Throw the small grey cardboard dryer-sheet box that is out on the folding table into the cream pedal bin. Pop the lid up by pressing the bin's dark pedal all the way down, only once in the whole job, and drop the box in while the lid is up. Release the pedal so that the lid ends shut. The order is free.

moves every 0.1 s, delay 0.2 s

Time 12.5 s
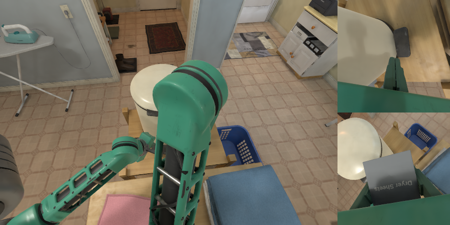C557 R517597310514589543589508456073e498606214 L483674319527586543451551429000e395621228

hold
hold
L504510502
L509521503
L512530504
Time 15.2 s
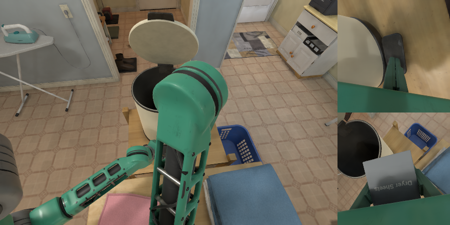C557 R517600312514589543589508455073e498609217 L489702323528585544451552430000e399630237

R479497547
R475497553
R474498555
R474502555
R475510553501500499500
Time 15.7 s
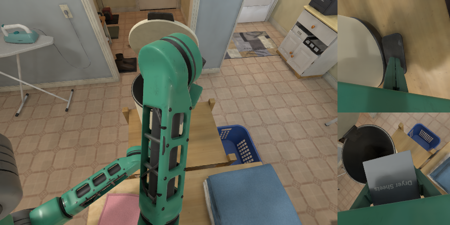C557 R510600330514589542589508455073e495599227 L489702323528585544451552430000e399630237

R478522547
R482532538
R489534524501500500500
R493529514501500500523
R497518506
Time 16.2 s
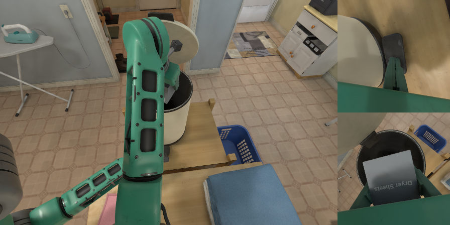C557 R499607353515589542589507455073e489582237 L489702323528585544451552430000e399630237

R499508502
hold
hold
hold
hold
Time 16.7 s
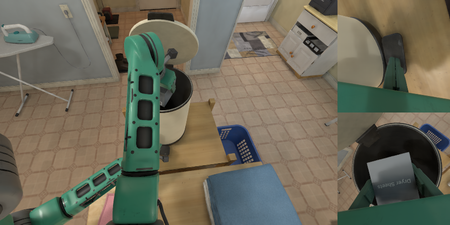C557 R497614356515589543589507455079e488582237 L489702323528585544451552430000e399630237

hold
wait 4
R501500499
hold
hold
hold
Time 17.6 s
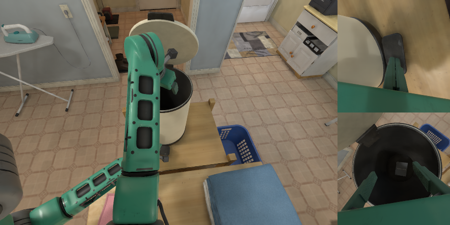C557 R497615356515589543589507455096e488582237 L489702323528585544451552430000e399630237

R502489496
R505478492
R511469480
R517473467
R522482455
R525492449499499500500e512542478 Le502501501
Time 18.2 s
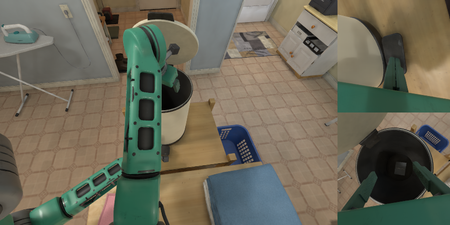C557 R498608353515589543589507455096e489583236 L489702323528585544451552430000e399630237

R527498445
R526500444
R525501446
R524502449 L499512499
R521502459 L499508499
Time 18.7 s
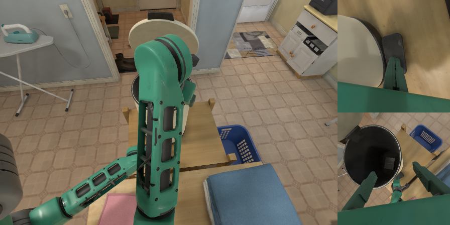C557 R509602330514589544589507456096e494601226 L489701323528585544451552430000e400629237

R516501470 L499504499
R508501483 L499499499
L499495499
L500491499
L500487500
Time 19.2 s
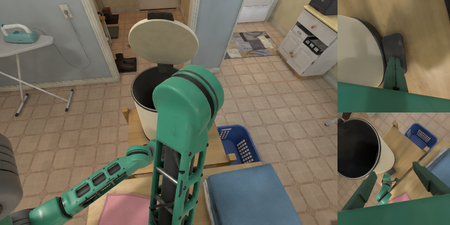C557 R517599310514589544590507456096e498607213 L489698321527586544451551429000e400626234

L500486500
L500486500
L499484497
L498478493
L495472483
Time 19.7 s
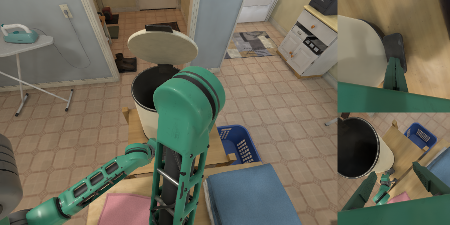C557 R517600310514589543590507456096e498607213 L489692321527586543451551429000e399625234

Re500499500 L493468474500501500540e474488498
L491466468500501500540
L491466468500501500540
L492471473500500501540
L494479480499500501540
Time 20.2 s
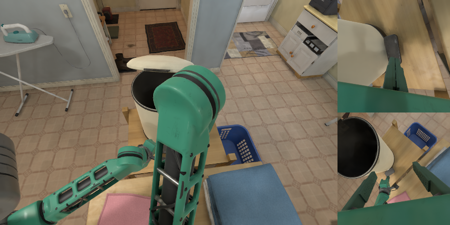C557 R517599310514589543590507456096e498606213 L486679312527586543451551430000e390620233

L497489489499500500540
L499496496499500500540
L500500499500500500540
L501500500500500500540
L500500500500500500538
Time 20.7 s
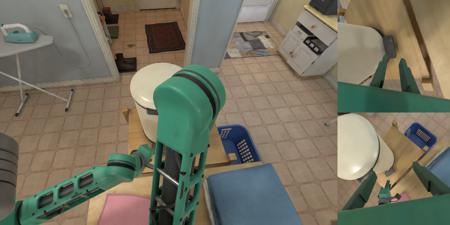C557 R517599310514589543590507456096e498606213 L484670304527586543450551430033e381614235

hold
hold
hold
hold
hold
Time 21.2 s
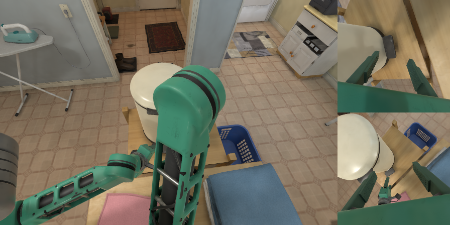C557 R517599310514589543590507456096e498606213 L484670304527586543450551430078e382614235

hold
hold
L500501499
hold
hold
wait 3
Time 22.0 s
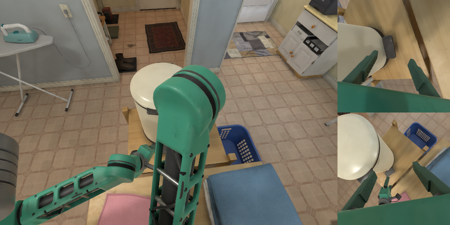C557 R517599310514589543590507456096e498606213 L484670303527586543450551430080e381614235

hold
hold
hold
hold
hold
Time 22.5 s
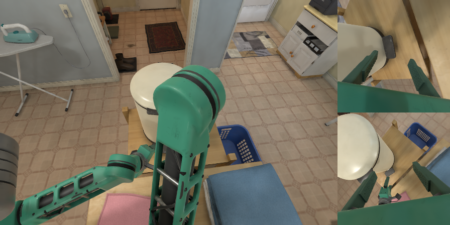C557 R517599310514589543590507456096e498606213 L484670303527586543450551430080e381614235

hold
hold
hold
hold
hold
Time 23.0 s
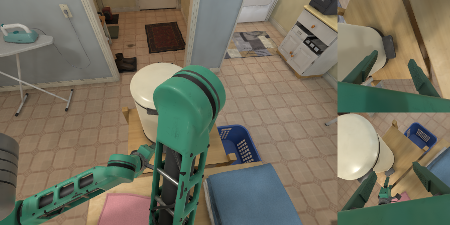C557 R517599310514589543590507456096e498606213 L484670303527586543450551430080e381614235

done
